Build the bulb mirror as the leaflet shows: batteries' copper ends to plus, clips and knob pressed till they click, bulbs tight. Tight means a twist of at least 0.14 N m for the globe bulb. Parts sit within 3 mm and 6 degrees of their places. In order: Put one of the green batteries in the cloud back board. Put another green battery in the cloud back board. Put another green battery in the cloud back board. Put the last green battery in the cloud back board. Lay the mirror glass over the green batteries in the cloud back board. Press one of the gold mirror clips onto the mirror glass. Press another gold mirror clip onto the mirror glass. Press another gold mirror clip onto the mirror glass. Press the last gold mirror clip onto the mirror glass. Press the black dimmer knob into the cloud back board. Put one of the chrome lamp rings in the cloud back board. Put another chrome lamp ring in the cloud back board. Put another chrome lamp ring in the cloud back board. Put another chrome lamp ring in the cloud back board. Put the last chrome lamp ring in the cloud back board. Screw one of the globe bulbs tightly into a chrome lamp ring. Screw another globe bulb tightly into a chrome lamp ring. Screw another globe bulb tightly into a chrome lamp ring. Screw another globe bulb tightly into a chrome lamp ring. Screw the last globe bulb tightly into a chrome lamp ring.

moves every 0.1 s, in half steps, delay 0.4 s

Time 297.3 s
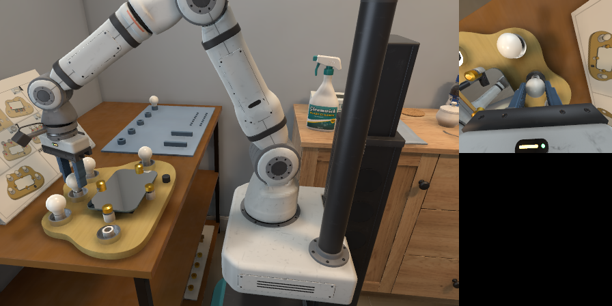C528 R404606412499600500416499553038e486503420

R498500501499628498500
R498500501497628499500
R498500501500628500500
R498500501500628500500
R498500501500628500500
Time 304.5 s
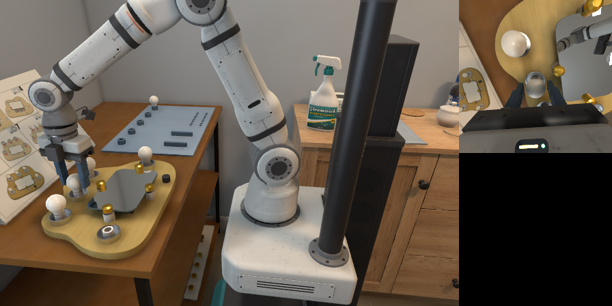C528 R404607411499600500597501475051e486503420

R503440527498484501500
R505444559496466500503
R508462595492444501500
R510486620491428499500
R511498632491422499500
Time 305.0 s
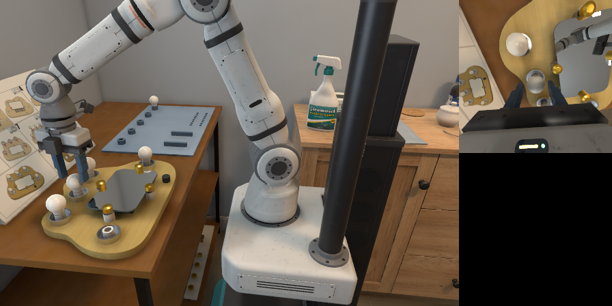C528 R404601412499600500597501476051e488502420

R511500634490420498500
R512500636492418497500
R512500636491418495500
R512500636493420494500
R515500637495420493500
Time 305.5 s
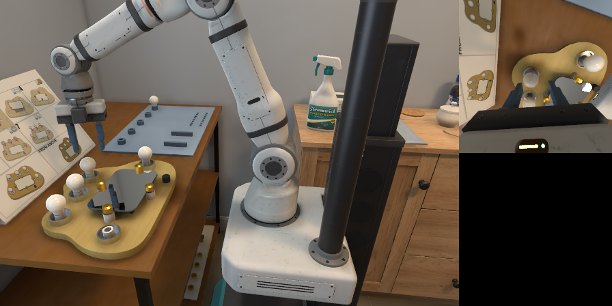C528 R406595439501600493595501530054e491501428

R514500640497418493500
R514500640497418493500
R512502641499420492500
R512502641501420491500
R513500642502418490500
